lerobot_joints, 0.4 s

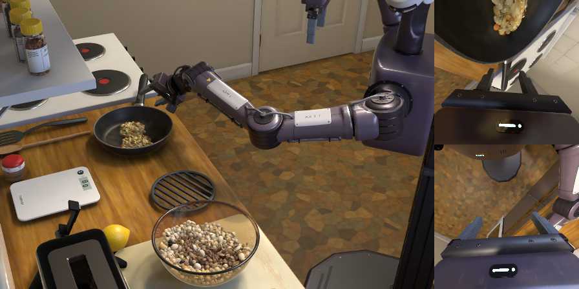R joints 156 6 -117 81 84 114 -37, 304 42 380, 0 0 -100, 0 100 0, 110. L joints 79 19 -70 56 -39 -28 27, 814 77 79, 79 -20 -58, 62 35 70, 55. Torso joints 658. Camera 12 1594 1069, 29 -77 -57, -94 -35 0
{"right_j1.pos": 155.9, "right_j2.pos": 6.1, "right_j3.pos": -117.0, "right_j4.pos": 80.8, "right_j5.pos": 83.7, "right_j6.pos": 114.4, "right_j7.pos": -36.5, "right_grip.pos": 100, "left_j1.pos": 78.9, "left_j2.pos": 19.4, "left_j3.pos": -69.6, "left_j4.pos": 56.1, "left_j5.pos": -39.4, "left_j6.pos": -27.6, "left_j7.pos": 26.6, "left_grip.pos": 50, "t1.pos": 657.6}

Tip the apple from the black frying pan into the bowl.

{"right_j1.pos": 155.9, "right_j2.pos": 6.1, "right_j3.pos": -117.0, "right_j4.pos": 80.9, "right_j5.pos": 83.8, "right_j6.pos": 114.4, "right_j7.pos": -36.4, "right_grip.pos": 100, "left_j1.pos": 80.1, "left_j2.pos": 7.1, "left_j3.pos": -71.9, "left_j4.pos": 32.6, "left_j5.pos": -32.5, "left_j6.pos": -19.0, "left_j7.pos": 18.2, "left_grip.pos": 42, "t1.pos": 657.7}
